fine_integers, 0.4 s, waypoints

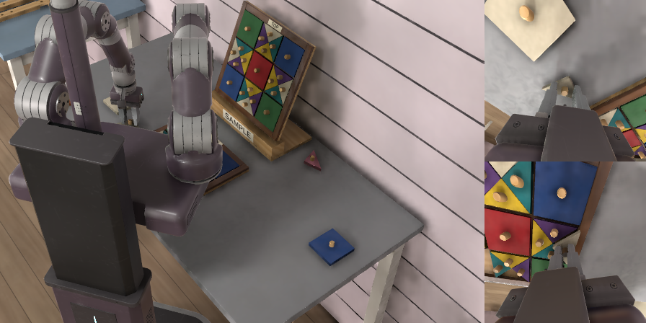R 285 -111 54, 0 0 -100, -23 -97 0, 13. L 484 192 27, 0 -1 -100, 9 -100 0, 32. Base. Camera -965 -590 1389, 69 19 -69, 28 -96 1
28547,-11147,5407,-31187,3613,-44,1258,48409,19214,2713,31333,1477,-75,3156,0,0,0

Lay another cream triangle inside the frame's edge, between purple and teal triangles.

28818,-11337,4417,-31190,3614,-52,0,48394,19206,2712,31330,1475,-70,3156,2,-12,4
